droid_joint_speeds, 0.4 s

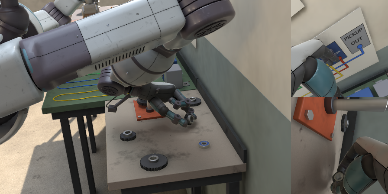R joints 141 -1 -120 125 -141 104 -111, 594 104 30, 56 -62 -54, 74 68 -1, 15, tips 24 33 153, 23 80 155, 9 56 78. L joints 83 77 -6 110 79 -98 21, 625 533 335, 0 0 -100, -100 0 0, 119, tips 21 13 152, 30 -130 154, 6 -130 154. Torso joints 282. Camera 343 -939 563, 12 91 -39, 98 -16 -9

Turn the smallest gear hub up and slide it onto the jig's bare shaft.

[-0.07, 0.00, 0.03, -0.01, -0.04, 0.07, -0.03, 1.00, 0.000, 0.000, 0.000, 0.000, 0.000, 0.000, 0.000, 0.000, 0.000, 0.04, -0.01, -0.01, 0.00, 0.00, -0.02, 0.00, 0.00, 0.000, 0.000, 0.000, 0.000, 0.000, 0.000, 0.000, 0.000, 0.000, -0.009]
